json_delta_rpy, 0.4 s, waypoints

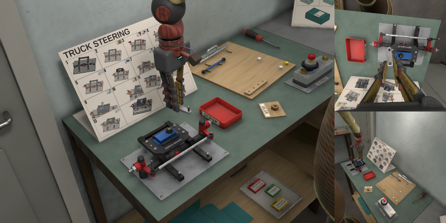R 486 337 1032, 0 -1 -100, -23 97 -1, 17. Base. Camera -200 773 1621, 68 -40 -61, -55 -83 -7

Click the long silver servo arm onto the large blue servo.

{"arm": {"position": {"x": -17.3, "y": 43.6, "z": -25.5}, "rotation": {"roll": 0.6, "pitch": 0.0, "yaw": -8.0}, "grip": 0.00}, "base": {"forward": 0.1, "left": 0.0, "turn_left": 0.0}}
